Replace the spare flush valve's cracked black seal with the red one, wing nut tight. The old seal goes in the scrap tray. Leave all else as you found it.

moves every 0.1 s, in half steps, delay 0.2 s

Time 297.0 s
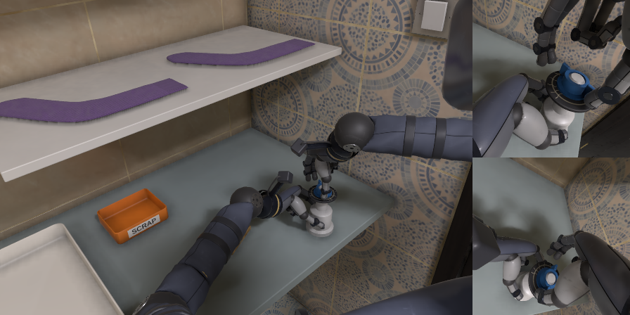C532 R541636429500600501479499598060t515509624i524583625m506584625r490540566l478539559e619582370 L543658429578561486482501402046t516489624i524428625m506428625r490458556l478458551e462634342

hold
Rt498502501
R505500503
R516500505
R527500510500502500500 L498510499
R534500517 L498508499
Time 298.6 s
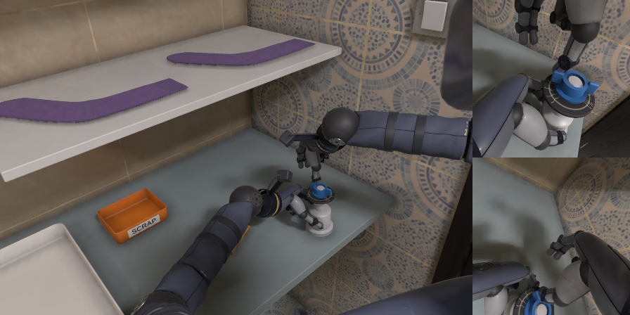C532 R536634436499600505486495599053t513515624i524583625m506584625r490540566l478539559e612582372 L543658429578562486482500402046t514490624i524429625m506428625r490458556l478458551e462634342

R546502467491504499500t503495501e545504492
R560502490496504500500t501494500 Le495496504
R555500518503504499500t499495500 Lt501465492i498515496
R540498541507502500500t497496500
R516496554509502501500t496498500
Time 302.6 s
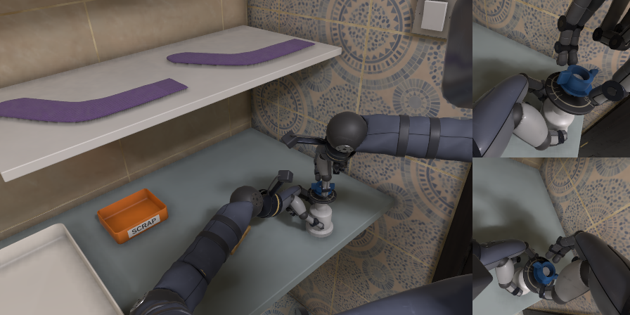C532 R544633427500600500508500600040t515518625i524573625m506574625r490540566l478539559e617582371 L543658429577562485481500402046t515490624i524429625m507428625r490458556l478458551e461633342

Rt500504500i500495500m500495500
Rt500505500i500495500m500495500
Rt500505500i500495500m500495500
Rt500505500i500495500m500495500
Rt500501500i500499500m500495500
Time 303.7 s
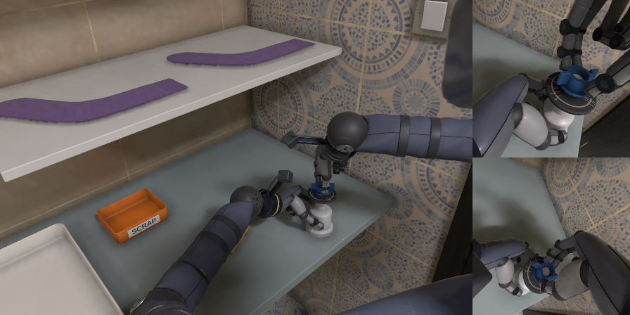C532 R543633427500600500500500600023t516527624i524565625m506564625r490540563l479539557e619582371 L543658429577562485481500402046t515490624i524429625m507428625r490458556l478458551e461633342

R500496500500464500500l501501498
R500492500500466500500r500500497l500500498
R500488500500470500500r500500497l500500498
R500486500500476500500
R502488501499486502500r500501498l500501498
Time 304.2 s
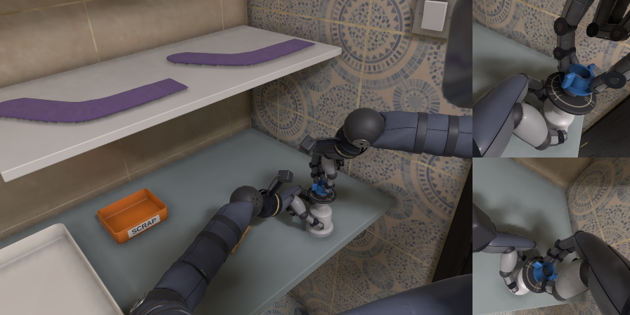C532 R544632427500600500469500595023t516526624i524565626m507564625r490540560l479540554e625581369 L543658429577562485482500402046t515490624i524429625m507428625r490458556l478458551e461633342

R502494501499494502500
hold
Rr500501499l500501499 Lt503466493
hold
hold
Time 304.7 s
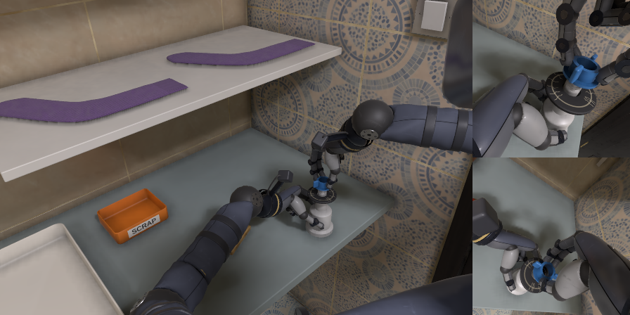C532 R544630427500600500460500592023t516526624i524565626m507564625r490541557l478541552e626581369 L543658429577562485481500402046t516490624i524429625m507428625r490458556l478458551e461633342

Rr499501499l500501499
R499500497
hold
Rr500502499
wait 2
R500496500 Lt501482498i499508498m499508498
R501490503 Lt499500500i500501500m500501500
R504482517502502504500 Lt500501500i500498500m500499500
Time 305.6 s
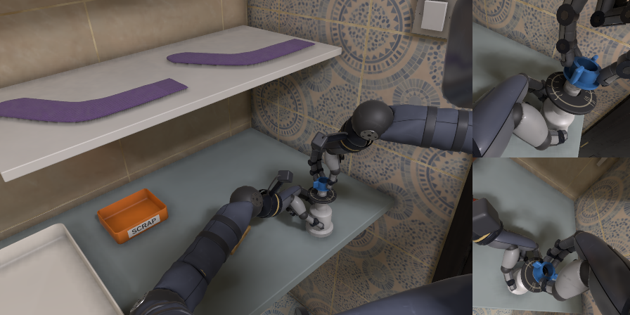C532 R544630427500600500461500592023t516526624i524565626m507564625r490543556l478542551e626581369 L543658429577562485481500402046t516490624i524429625m507428625r490458556l478458551e461633342

R509478534508504510500 Lt500502500i500497500m500497500
R518478558516504517500 Lt500503500i500496500m500496500
R527482578520506524500 Lt500505500i500489500m500490500r500501502l500501501
R530492580526506530500t502524493i498486496m499488495 Lt499511500i499482500m500483500r500503503l501502505
R531502571530504535500t502527491i498485495m499487494 L500496500502502501500i499482500m500482500r500502506l500502503
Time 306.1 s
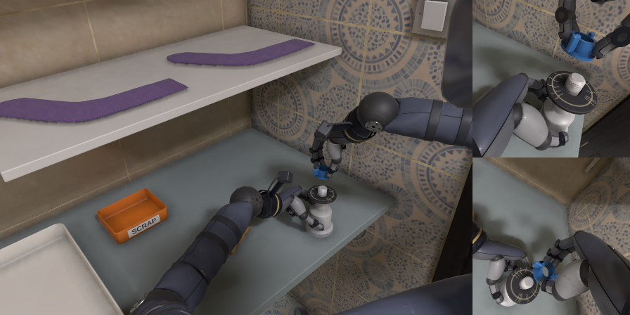C532 R546625437490599508464489592023t516526624i524565626m507564625r490543556l478542551e629582368 L543659429577562485481500402054t516493624i525425625m507424625r490458556l478458551e461633342

R530510554535502538500t503530489i497483494m499486493 L496486500501506506500t499505500r500501504l501502505
R527516536538500538500t503531488m499485493 L491472499503512514500r500500503l500501504
R521518520530496531500 L491458499507520523500t500499500r500500502l501501504
R513514513524496522500m500486494 L493448500511528532500t500499500m499500500r500500502l500500502
R507508507515498514500 L496448502515532537500r500500502l501500502
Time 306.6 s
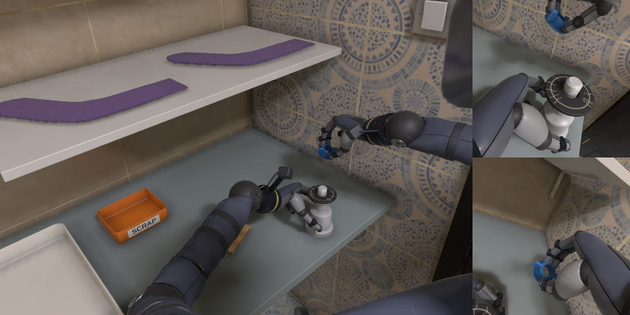C532 R553626454458583537476450583022t516527624i524565625m505563625r490543556l478542551e638598361 L541653428569570481472500404083t515502624i524405626m507404625r490460563l478461558e460628346

R502506501506500506500 L503452502516536538500r500500502
L509462501517536537500r500500502
L510470499521532534500
L512480496522530530500
L511486493521528527500
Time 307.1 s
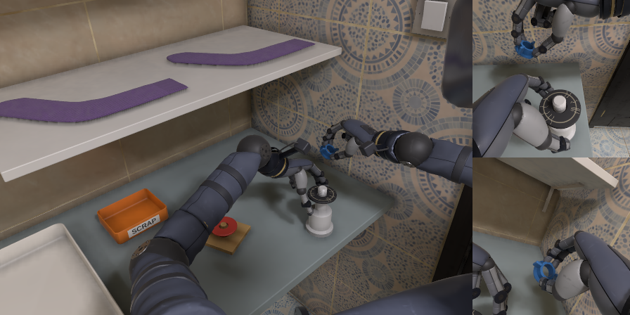C532 R554628456453577543478443579022t516527624i524565626m506563625r490543556l478542551e639604359 L541643429533592478443500418082t515502624i524405626m506405625r490460565l479461560e464613357

L511490493522528525500
L511492493521528523500
L510492492521524520500
L509492494519520514500
L505496496514514511500t500494501i500502500m500503500l500500499
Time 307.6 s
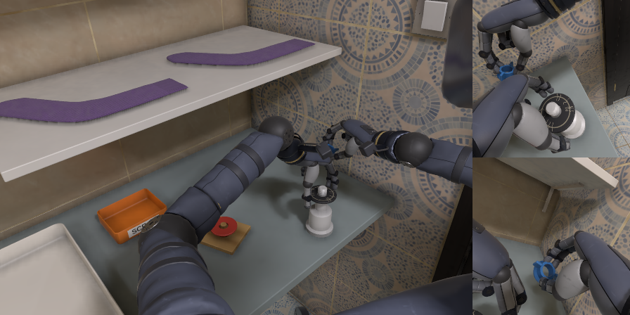C532 R554627456453577543478443579022t516527624i524565626m506563625r490543556l478542551e639604359 L542640427508599491425500434082t515502624i524405626m506405625r490460566l479461560e466608360

L502498497507508507500t500498500m500502500l500500499
L501498498503504502500t500493500i500503500m500503500
Lt500502500i500499500m500501500l500500501
L500500500t500502500i500499500m501500500l500500501
Li500499500m500499500
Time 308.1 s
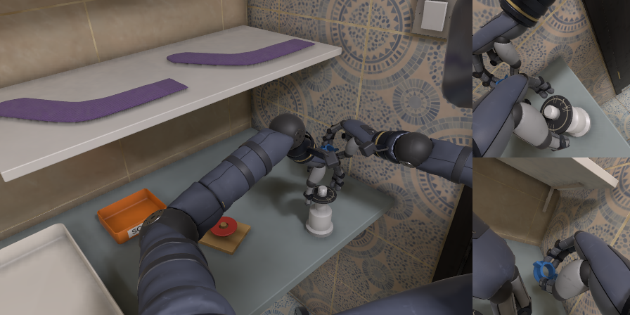C532 R554628456453577543478443579022t516527624i524565626m506563625r490543556l478542551e639604359 L543639427500600500419500441076t515498625i524407626m506407625r490460566l479461560e466607361

Lt500497500i500504500m500504500
Lm500505500
Li500504500m500505500
Lt500497500i500504500m500505500
Li500504500m500505500
Lt500497500i500504500m500505500
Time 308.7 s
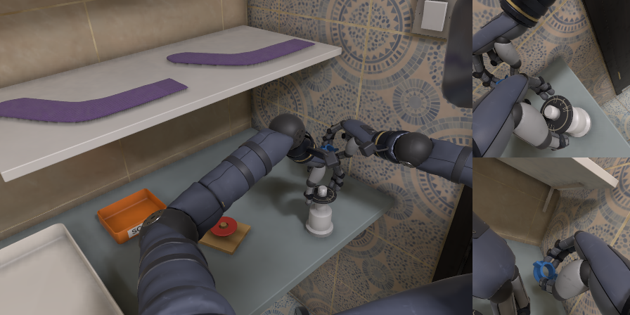C532 R554627456453577543478443579022t516527624i524565626m506563625r490543556l478542551e639604359 L543639427500600500419500441069t515496625i524411626m506412625r490460566l479461560e466607361

Lt500497500i500504500m500505500
Lt500502500i500504500m500499500
Li500505500m500499500
Lt500500499i500499500m500501500
Lt500494500i500501500m500504500r500499499l500500499
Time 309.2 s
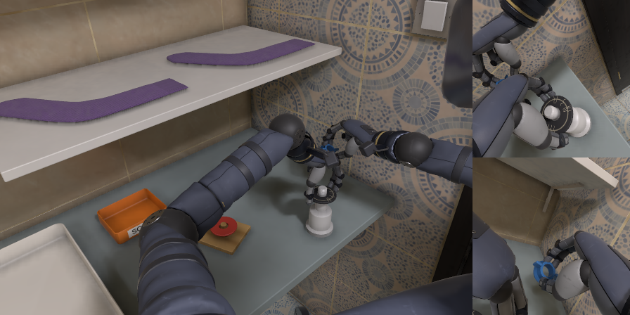C532 R554627456453577543478443579022t516527624i524565626m506563625r490543556l478542551e639604359 L543639427500600500419500441066t515497625i524417626m506415625r490460566l479461560e466607361

Lt500492500i500502500m500505499r500500497l501500497
Lt500492500i500504499m500505499
Li500504500m500505499r500500497
Lt500492500r500500497l501500497
hold
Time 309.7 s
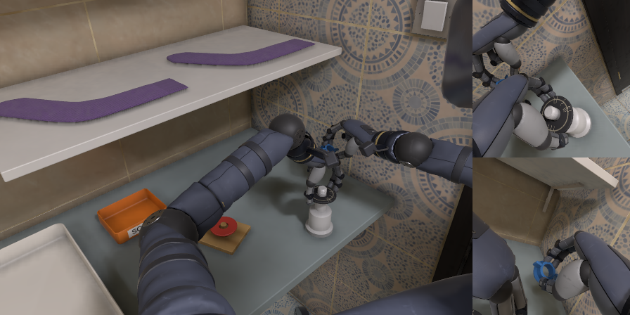C532 R554628456453577543478443579022t516527624i524565626m506563625r490543556l478542551e639604359 L543640427500600500419500441063t515495624i524417625m506417625r490460563l479461557e466607361

Lr500500497
Ll500500498
L500494500
L500488500r500499498l500499498
L501476498
L501466498
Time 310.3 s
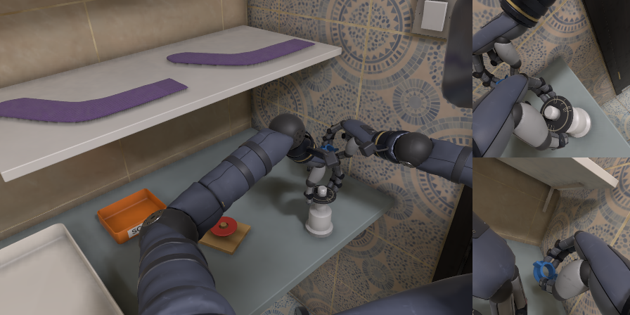C532 R554628456453577543478443579022t516527624i524565626m506563625r490543556l478542551e639604359 L543638427500600500419500441063t515495624i524417626m506417625r490460559l479461553e466606361

L496456500501500498500r499498499l500499499
L487454502502498497500
L461466506509494489500
L433484510517488480500e424518467
Rt502531489i497482494 L403504515522482472500
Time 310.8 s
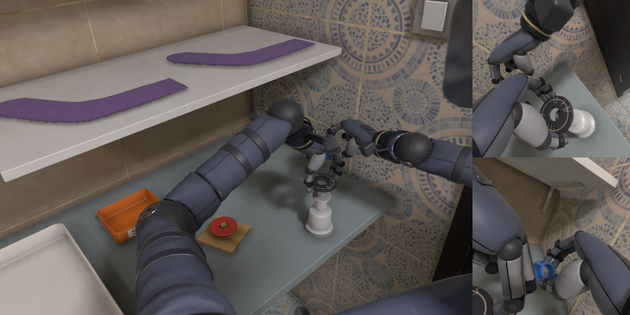C532 R554628456453577543478443579022t516527624i524565626m506563625r490543556l478542551e639604359 L541628427503600502420503440063t515495624i524417626m506417625r490458557l479459552e462604360

L383518517528480466500
R500498500 L376522517530478467500
L374524518530478471500
L376522517524478480500
L378522519516478486500
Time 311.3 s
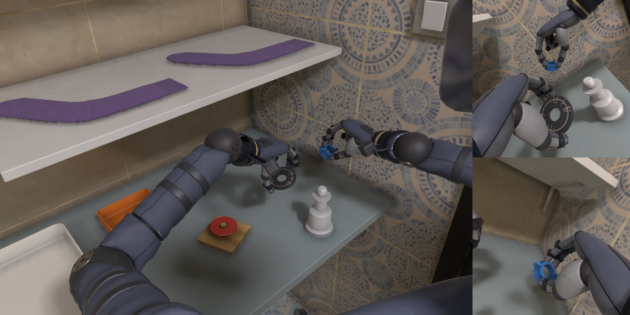C532 R554627456453577543478443579022t515526624i524565626m506563625r490543556l478542551e639604359 L509631433528590532440543433063t515495624i524417626m506417625r490458557l479459552e436616339

L378520519507480493500
L378518519500480500500
L381518518495480504500
L380520515489480507500
L381524513478480512500e485468502
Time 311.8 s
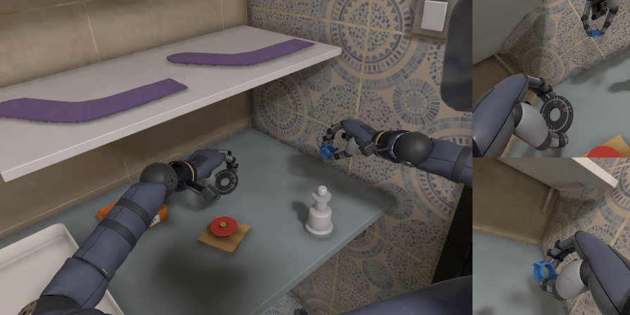C532 R554627456453577543478443579022t515526624i524565626m506563625r490543556l478542551e639604359 L475636439525587543456550425063t515495624i524417626m506417625r490458557l479459552e426616326

L383526514470482514500
L383528514464482516500
L384530513463482517500
L389528511464484516500
L404524511468486513500t501492501i499504500
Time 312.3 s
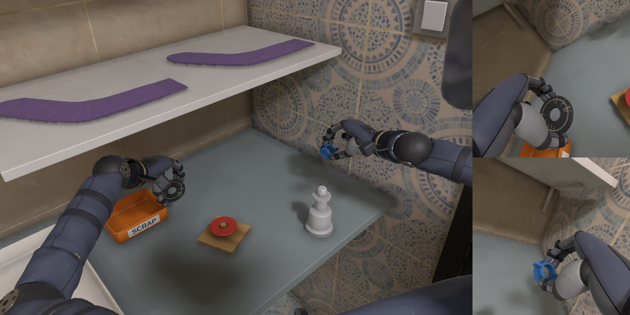C532 R554627456453577543478443579022t515526624i524565626m506563625r490543556l478542551e639604359 L441645441508598519467520408063t515495624i524417626m506417625r490458557l479459552e426607332

L432516507476488509500
L459510505485492505500
L480504502
hold
L500500500501500503500
